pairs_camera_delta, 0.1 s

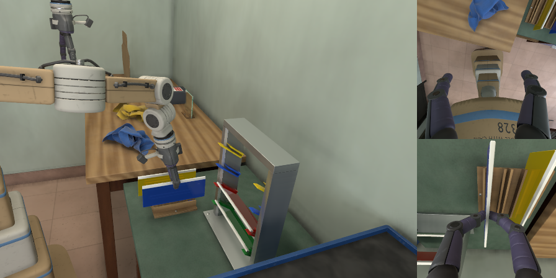R -103 137 863, 11 85 51, -37 -44 82, 0, tips 0 -7 145, 0 8 146. L -458 -251 919, -8 89 44, 60 40 -70, 126, tips 0 75 146, 0 -74 147. Base. Camera 574, 8 -89 -44

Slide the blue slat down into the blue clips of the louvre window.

R: position x=+5 y=-45 z=-25 rotation rx=-0.3 ry=-0.5 rz=-0.7 thumb thumb_x=+0 thumb_y=+27 thumb_z=-17 index index_x=+0 index_y=-38 index_z=-28 | L: position x=+0 y=+0 z=+0 | base forward=+0 left=+0 turn_left=+0.0
